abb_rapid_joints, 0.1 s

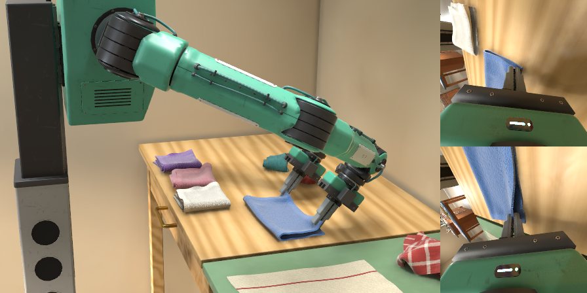R joints 66 23 -97 61 102 -96 -52, 549 -179 173, -63 0 -78, 78 -1 -63, 3. L joints 56 8 -76 53 84 -104 134, 550 50 169, -61 0 -79, 79 -1 -61, 3. Torso joints 750. Base. Camera -103 -1572 846, 26 92 -30, 96 -27 0
T_ROB_R: MoveAbsJ [66.1,22.8,-97.0,60.5,102.4,-95.7,-52.0], vmax, fine, tool0;
T_ROB_R: g_MoveTo 3.1;
T_ROB_L: MoveAbsJ [56.2,8.2,-75.8,52.8,83.9,-103.8,133.6], vmax, fine, tool0;
T_ROB_L: g_MoveTo 2.6;
Set_torso [750.2];
Set_base [0.0,0.0,0.0];

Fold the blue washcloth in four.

T_ROB_R: MoveAbsJ [66.1,22.9,-97.0,60.7,102.5,-95.7,-51.9], vmax, fine, tool0;
T_ROB_R: g_MoveTo 13.1;
T_ROB_L: MoveAbsJ [56.1,8.1,-75.7,52.5,84.1,-104.1,133.4], vmax, fine, tool0;
T_ROB_L: g_MoveTo 17.6;
Set_base [-0.1,0.0,0.0];
